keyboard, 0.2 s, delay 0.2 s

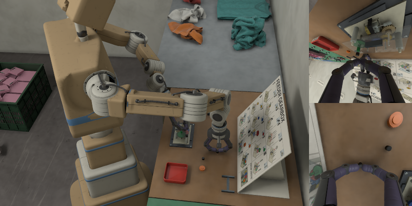R 194 1192 1006, 1 100 0, -99 1 16, 4, tips 0 -11 131, 0 10 131. L 59 1115 1085, 50 64 -58, 62 20 76, 0, tips 0 7 145, 0 -7 146. Base. Camera 1196, -4 66 75, 100 7 0

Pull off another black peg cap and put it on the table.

R> z3 thumb 0 -7 3 index 0 8 3
